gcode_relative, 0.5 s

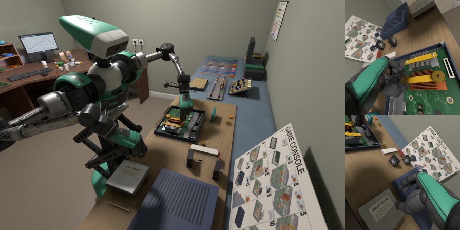R 398 -324 163, 0 0 -100, 91 42 0, 32, tips 15 23 125, 23 71 126, 6 70 126, -10 40 66, -22 39 60. L 468 91 79, 0 1 -100, -39 92 0, 17, tips 14 -32 124, 24 -65 125, 6 -63 125, -10 -42 56, -22 -42 51. Base. Camera 698 -702 644, -29 78 -55, 94 34 -1

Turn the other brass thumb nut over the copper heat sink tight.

T1 G91 G1 X0.0 Y0.0 Z0.0 A0.0 B0.0 C0.0 S31.7
T2 G91 G1 X1.0 Y0.3 Z-1.2 A0.1 B0.1 C-52.2 S1.9
